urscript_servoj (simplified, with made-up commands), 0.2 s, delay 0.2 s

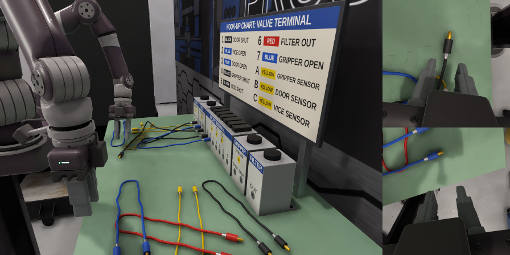R joints 52 6 22 117 0 35 -42, 249 -432 165, 0 0 -100, -18 -98 0, 30. L joints 1 6 47 113 48 29 -153, 298 113 70, -11 -37 -92, -96 28 0, 30. Torso joints 735. Base. Camera 345 -841 448, 23 91 -35, 97 -25 -1
right: servoj([0.9118, 0.1028, 0.3877, 2.0359, 0.0039, 0.6117, -0.7361])
right: rq_move(174)
left: servoj([0.0234, 0.1098, 0.8256, 1.9740, 0.8434, 0.5098, -2.6722])
left: rq_move(174)
set_torso([0.735])
set_base([0.000, 0.000, 0.0000])

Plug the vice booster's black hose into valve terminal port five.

right: servoj([0.9119, 0.1066, 0.3795, 2.0404, 0.0044, 0.6119, -0.7366])
left: servoj([-0.0579, 0.1432, 1.0536, 1.8018, 1.0909, 0.4615, -2.8356])
